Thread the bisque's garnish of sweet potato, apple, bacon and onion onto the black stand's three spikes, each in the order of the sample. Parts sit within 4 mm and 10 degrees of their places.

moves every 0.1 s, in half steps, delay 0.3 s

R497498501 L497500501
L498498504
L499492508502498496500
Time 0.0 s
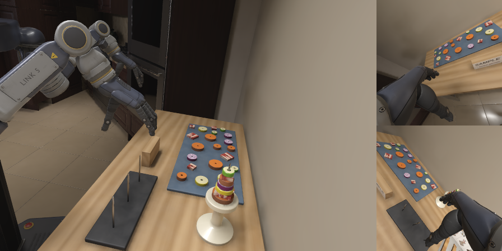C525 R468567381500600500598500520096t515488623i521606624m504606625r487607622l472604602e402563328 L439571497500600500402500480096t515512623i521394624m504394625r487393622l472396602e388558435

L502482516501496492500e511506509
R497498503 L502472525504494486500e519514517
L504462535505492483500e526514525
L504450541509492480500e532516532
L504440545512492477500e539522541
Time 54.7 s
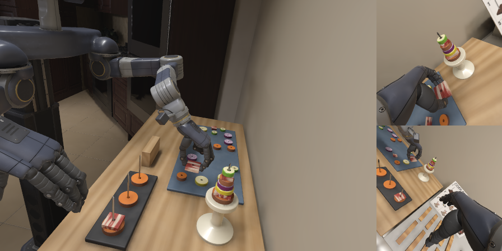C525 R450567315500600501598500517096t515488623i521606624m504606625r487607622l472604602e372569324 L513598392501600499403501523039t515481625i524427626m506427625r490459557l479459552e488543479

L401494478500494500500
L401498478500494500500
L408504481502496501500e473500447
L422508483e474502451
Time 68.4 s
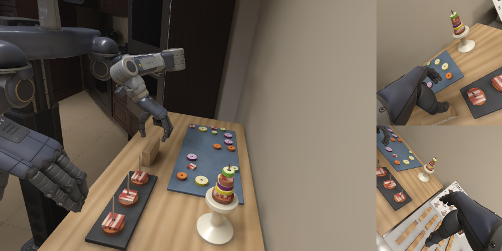C525 R450567315500600501598500517096t515488623i521606624m504606625r487607622l472604602e373569324 L482593424500600500401500510057t515489624i524417625m507417625r490460565l479461558e489538495

L550506599502490501500e463508608
L547508600502488501500e456512603
L549510601500488500500e447514599
L550512599500490500500e441516592
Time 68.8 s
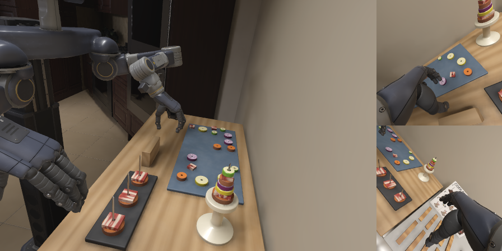C525 R450567315500600501598500517096t515488623i521606624m504606625r487607622l472604602e372569324 L493594445500600500400500504057t515489624i524417625m507417625r490460566l479461559e485538520

L548514598501490498500e439518582
L548514598501488498500e439516567
L548518598500488500500e437516562
L549520596500488500500e441518553
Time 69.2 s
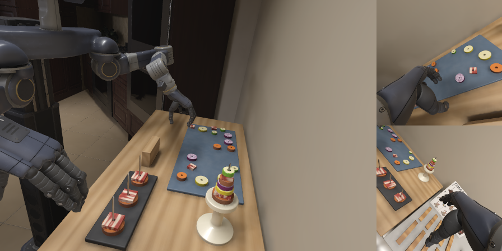C525 R450567315500600501598500517096t515488623i521606624m504606625r487607622l472604602e372569324 L505597466499600500400499496057t515489624i524417625m507417625r490460566l479461559e474541542

L547522595501490498500e446520544
L547524595501490498500e451522535
L547526595500490500500e457520529
L547528595500490500500e464518521
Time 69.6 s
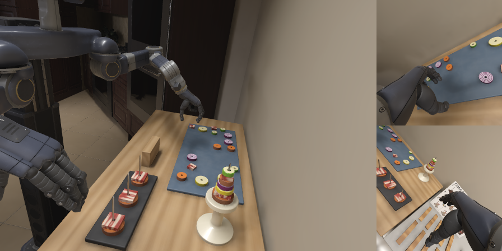C525 R450567315500600501598500517096t515488623i521606624m504606625r487607622l472604602e373569324 L516601487500600500401500487057t515489624i524417625m507417625r490460566l479461559e460545556

L546532593501490498500e470522517
L545536590501492498500e480526511
L539542579501492498500e485528509
L532546567500494500500e495528502
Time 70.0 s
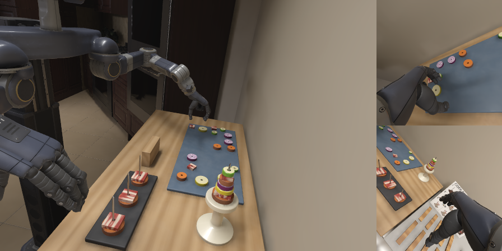C525 R450567315500600501598500517096t515488623i521606624m504606625r487607622l472604602e373569324 L527607507499600500402499480057t515489624i524417625m507417625r490460566l479461559e450549563

L519542541500496500500e497526501
L508532521e497520501
L501518507e500510500
hold
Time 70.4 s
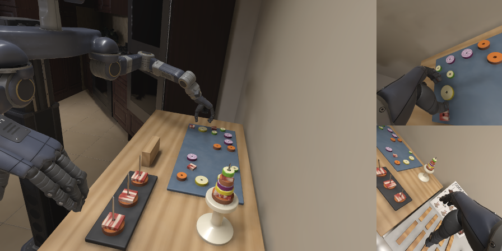C525 R450567315500600501598500517096t515488623i521606624m504606625r487607622l472604602e372569324 L535617523499600500403499475057t515489624i524417625m507417625r490460566l479461559e447555565

hold
L498498499
hold
hold
